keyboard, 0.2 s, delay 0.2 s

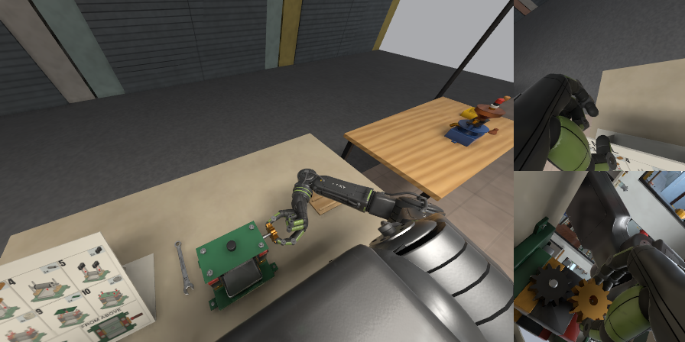R 54 499 214, -89 2 -45, 45 10 -89, 39, tips 15 16 124, 23 71 125, 7 70 125, -10 42 56, -22 42 51. L -478 264 109, 0 100 0, 88 0 -47, 14, tips 17 -26 106, 17 -68 107, 6 -43 74, -10 -40 66, -21 -39 59. Base. Head -28 47. Camera 1423, 0 73 68, 100 0 0

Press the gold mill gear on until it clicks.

R> d5 w2 x15
